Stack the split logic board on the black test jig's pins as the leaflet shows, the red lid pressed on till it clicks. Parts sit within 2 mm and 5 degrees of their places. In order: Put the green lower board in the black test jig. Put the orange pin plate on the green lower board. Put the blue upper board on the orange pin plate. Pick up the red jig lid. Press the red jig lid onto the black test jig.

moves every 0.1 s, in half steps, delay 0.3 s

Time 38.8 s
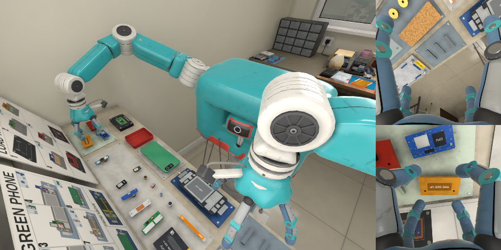C538 R403629401500600500480500402061t500463623i537500623m500537623r463500623e441552461 L532583296500600500426500567126t500573623i573500623m500427623r427500623e600541275

R491520495
R498512498
hold
hold
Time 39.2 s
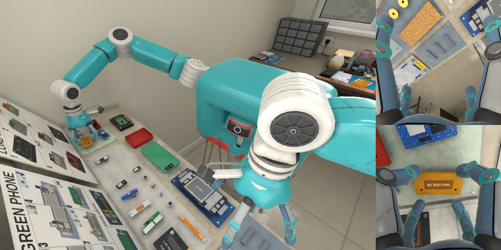C538 R400634398500600500480500402061t500463623i537500623m500537623r463500623e438554455 L532583296500600500426500567126t500573623i573500623m500427623r427500623e600541275

hold
R502498502t500504500i496500500m500496500r505500500
R502500502
Rt500504500i495500500m500496500
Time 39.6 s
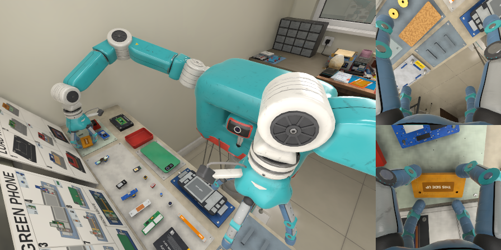C538 R399636398500600500480500402061t500463623i537500623m500537623r463500623e438555454 L532583296500600500426500567126t500573623i573500623m500427623r427500623e600541275

Rt500504500i496500500m500496500r504500500
Rt500499500i496500500m500496500r499500500
Ri501500500m500496500
Rt500503499i497500499r504500499
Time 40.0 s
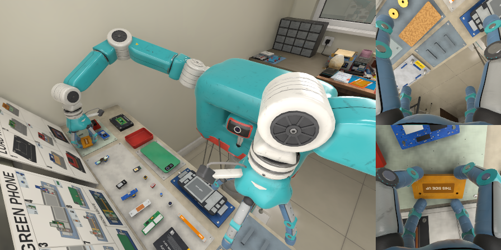C538 R399637398500600500480500402054t500467623i534500623m500534623r467500623e438555454 L532583296500600500426500567126t500573623i573500623m500427623r427500623e600541275

Rt500506499i493500498m500494498r508500498
hold
R500496502i494500499
R500488502m500495499
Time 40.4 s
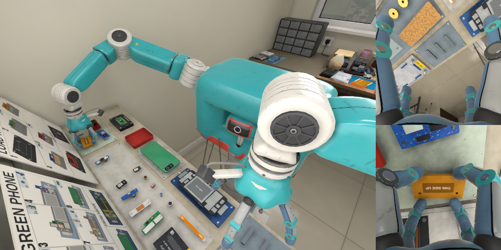C538 R399637398500600500480500402052t500466623i533500623m500532623r467500623e438555454 L532583296500600500426500567126t500573623i573500623m500427623r427500623e600541275

R502476504
R509454509
R518442522500498500500e517478532
R537454548500492500500
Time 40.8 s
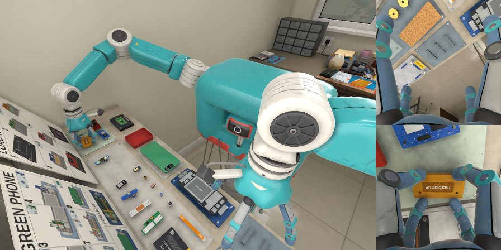C538 R399636398500600500480500402048t500470623i532500623m500531622r470500622e438555455 L532583296500600500426500567126t500573623i573500623m500427623r427500623e600542275

R554474571500488500500
R561490582500488500500
R563496584500486500500
R565498584502486498500
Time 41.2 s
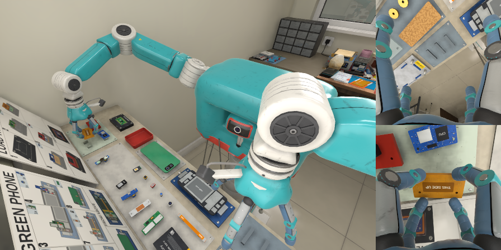C538 R403626403500600500482500402048t500470623i531500623m500531623r470500622e442552463 L532583296500600500426500567126t500573623i573500623m500427623r427500623e600541275

R563500582502486498500
R556506573500490500500
R546512560500492500500
R528516535
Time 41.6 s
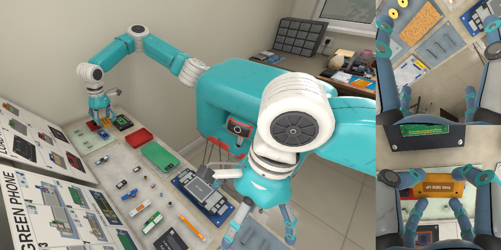C538 R414625419499600500491500400048t500470623i532500623m500531623r470500622e452556484 L532583296500600500426500567126t500573623i573500623m500427623r427500623e600542275

R512518515
R502512504
hold
hold
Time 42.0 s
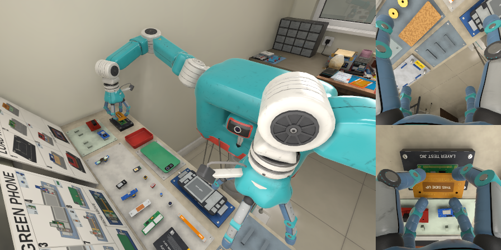C538 R425628434500600500498500400048t500470623i532500623m500531623r470500622e462561496 L532583296500600500426500567126t500573623i573500623m500427623r427500623e600542275

hold
hold
hold
R500498498
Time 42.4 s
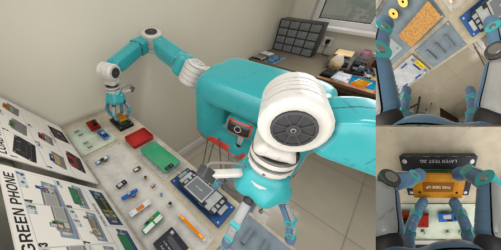C538 R426630435500600500498500400048t500470623i532500623m500531623r470500622e462561496 L532583296500600500426500567126t500573623i573500623m500427623r427500623e600541275

hold
R500498500
hold
hold
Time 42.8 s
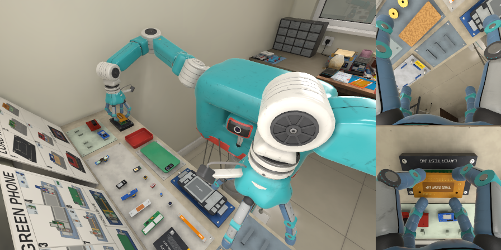C538 R425629434500600500498500400048t500470623i532500623m500531623r470500622e462561496 L532583296500600500426500567126t500573623i573500623m500427623r427500623e600541275

R500498502500498500500
R500500502502498500500
R502502502502498498500
R502504502
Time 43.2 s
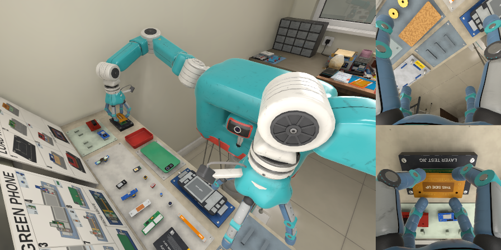C538 R425630434500600500498500400048t500470623i532500623m500531623r470500622e462561496 L532583296500600500426500567126t500573623i573500623m500427623r427500623e600541275

R500506502
R500508502
R502508500
R502508500
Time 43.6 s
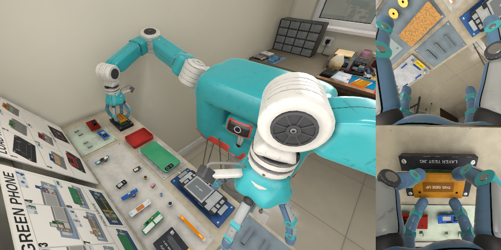C538 R425630434501600501499501400048t500470623i532500623m500531623r470500622e461561495 L532583296500600500426500567126t500573623i573500623m500427623r427500623e600541275

R500506502
R500506502
hold
R502500500
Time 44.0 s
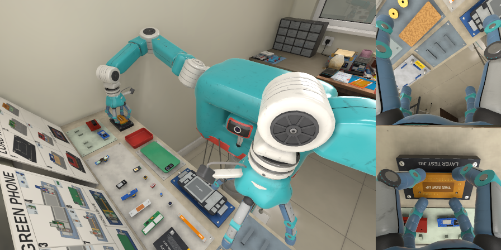C538 R425632434501600501499501400048t500470623i532500623m500531623r470500622e461561495 L532583296500600500426500567126t500573623i573500623m500427623r427500623e600541275

hold
hold
R500498502
Ri495500499m500496499
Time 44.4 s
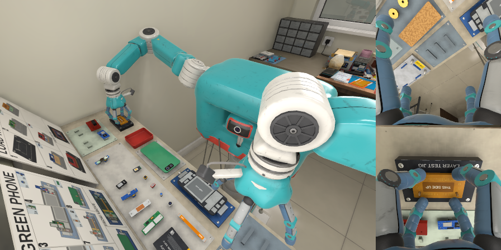C538 R426634435501600501499501400048t500470623i532500623m500531623r470500622e461560494 L532583296500600500426500567126t500573623i573500623m500427623r427500623e600541275

Rt500501500i497500500m500498500r502500500
R500492500t500499500i499500500m500501500r499500500
R502484500t500498500i501500500r498500501e500510502
R497476492m500502500r497500501
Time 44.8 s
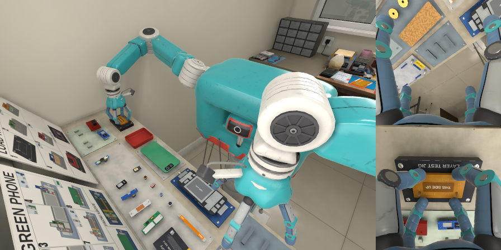C538 R425634435501600501499501400048t500470623i532500623m500531623r470500622e461560494 L532583296500600500426500567126t500573623i573500623m500427623r427500623e600541275

R490472477500498502500m500501500
R478476458500496502500r499500500
R470484439500494500500
R467492433500494500500
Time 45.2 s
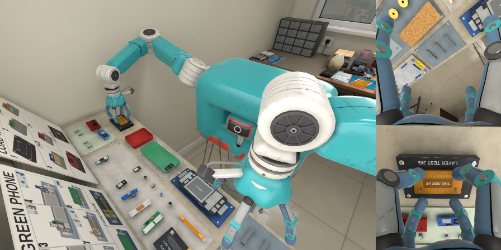C538 R425631434501600501499501400050t500468623i532500623m500532623r468500623e461561495 L532583296500600500426500567126t500573623i573500623m500427623r427500623e600541275

R470498439498494502500
R477500456
R487504475
R495504488
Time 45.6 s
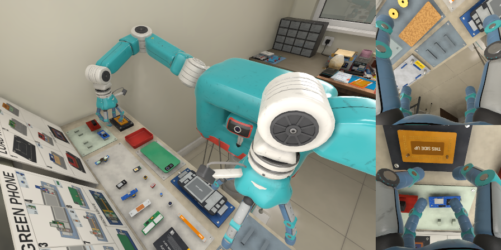C538 R420628424501600502503501400051t500468623i532500623m500532623r467500623e452556484 L532583296500600500426500567126t500573623i573500623m500427623r427500623e600541275

hold
hold
hold
hold
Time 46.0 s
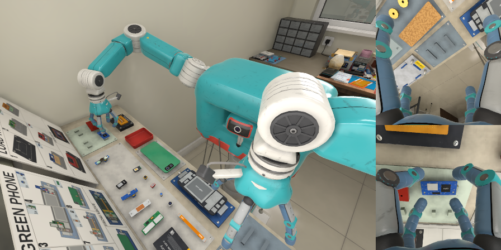C538 R416630415500600501505501400051t500468623i533500623m500532623r467500623e448554477 L532583296500600500426500567126t500573623i573500623m500427623r427500623e601541275

R498500498
R495504494
R491512489
R484518486
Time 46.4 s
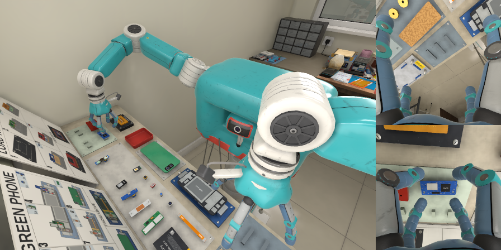C538 R416630415499600500505501400051t500468623i533500623m500532623r467500623e448554477 L532583296500600500426500567126t500573623i573500623m500427623r427500623e600541275

R484522486500498498500
R489522487
R495518492
R498512498
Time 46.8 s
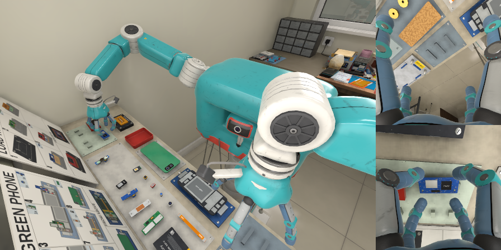C538 R413633412500600501505501400051t500468623i533500623m500532623r467500623e446554474 L532583296500600500426500567126t500573623i573500623m500427623r427500623e600541275

hold
hold
hold
Rt500507500i495500500m500496500r505500500
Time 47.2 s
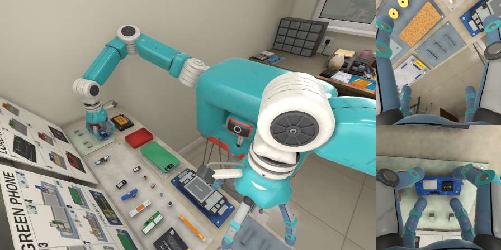C538 R412637411501600501506501400051t500468623i533500623m500532623r467500623e444554470 L532583296500600500426500567126t500573623i573500623m500427623r427500623e600541275

R502498500t500509500
Rt500504500i495500500m500496500r505500500
R500498500t500504500i495500500m500496500r505500500
Ri495500500m500496500r505500500
Rm500496500r499500500
